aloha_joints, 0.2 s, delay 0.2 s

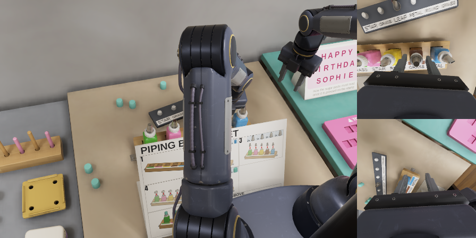R joints -31 30 -39 98 -2 57 57, 467 -228 232, 0 0 -100, -86 -51 0, 47. L joints -30 51 -1 98 -38 36 51, 477 -18 120, 19 -3 -98, -13 -99 0, 50. Torso joints 571. Base. Camera -137 352 951, 59 -21 -78, -28 -96 5
[-0.516, 0.896, -0.014, 1.706, -0.656, 0.621, 0.898, 0.46, -0.547, 0.521, -0.673, 1.710, -0.037, 0.989, 0.998, 0.43, 0.571, 0.000, 0.000, 0.000]

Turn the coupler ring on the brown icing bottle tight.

[-0.543, 0.961, -0.092, 1.545, -0.339, 0.822, 1.340, 0.46, -0.547, 0.521, -0.673, 1.710, -0.037, 0.988, 0.998, 0.43, 0.571, 0.000, 0.000, 0.000]
